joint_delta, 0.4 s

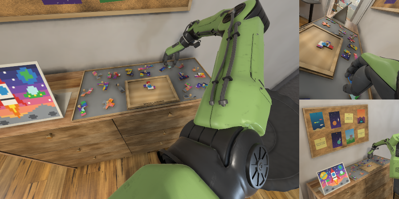R joints -47 119 58 64 84, 483 -530 64, -2 3 -100, 69 72 1, 18, tips 15 30 125, 23 63 126, 6 64 125, -10 40 66. Torso joints 678. Base. Head -40 52. Camera 108 -48 476, 47 -39 -79, -64 -77 0

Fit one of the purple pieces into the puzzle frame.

R500461443439642501t500500500i500500500m500500500r500500500 B500500500
